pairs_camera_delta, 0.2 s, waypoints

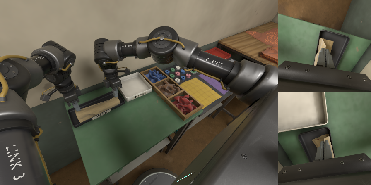R -132 12 710, 4 76 65, 57 51 -64, 2. L -304 78 617, 5 76 65, -57 -52 64, 2. Base. Camera 615, 5 -67 -74

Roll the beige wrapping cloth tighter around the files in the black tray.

R: position x=-2 y=-1 z=+2 rotation rx=-0.1 ry=+0.1 rz=+0.0 grip=+3 | L: position x=-2 y=-1 z=+3 rotation rx=-0.2 ry=+0.1 rz=-0.1 grip=+3 | base forward=+0 left=+0 turn_left=+0.0
